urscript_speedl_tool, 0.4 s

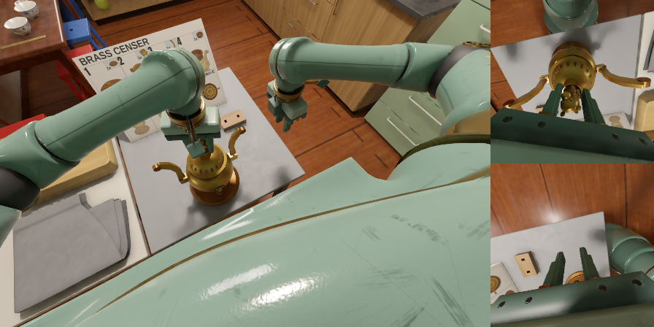R 110 467 360, 8 100 4, 47 0 -88, 28. L -108 420 248, 0 100 0, -100 0 -7, 35. Base. Camera 655, 0 90 44, 100 0 0

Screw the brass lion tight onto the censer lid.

speedl(in_tool([0.000, 0.000, 0.000, 0.00, 0.00, 0.00]), a=5) # right
rq_move(190) # right
speedl(in_tool([0.001, -0.001, -0.012, -0.01, 0.00, 0.02]), a=5) # left
rq_move(198) # left
set_base([0.000, 0.000, 0.000])
